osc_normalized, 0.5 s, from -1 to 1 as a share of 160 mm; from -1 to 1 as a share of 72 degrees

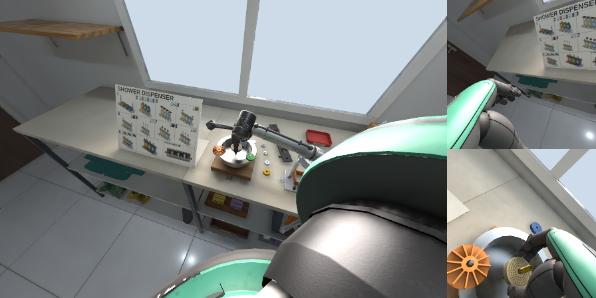R 431 -333 101, 1 0 -100, 77 -63 1, 40, tips 14 20 124, 24 74 125, 6 77 125, -10 43 56, -22 42 51. L 380 196 391, 0 0 -100, -100 0 0, 96, tips 15 12 123, 21 -106 124, 4 -106 125, -13 -107 122, -28 -104 102. Base. Head -32 45. Camera 82 -43 556, 58 -37 -72, -53 -85 2

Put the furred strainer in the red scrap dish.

[-0.021, -0.119, 0.336, 0.000, -0.001, -0.034, 0.48, 0.008, -0.005, 0.000, 0.000, 0.000, 0.000, 0.000, 0.000, 0.000, 0.000, 0.000, 0.000, 0.000, 0.000, 0.000, 0.000, 0.000, 0.000, 0.000, 0.000, 0.000, -1.00, 0.000, 0.000, 0.000, 0.000, 0.000, 0.000, 0.000, 0.000, 0.000, 0.000, 0.000, 0.000, 0.000, 0.000, 0.000, 0.000, 0.000, 0.000, 0.000, 0.000]
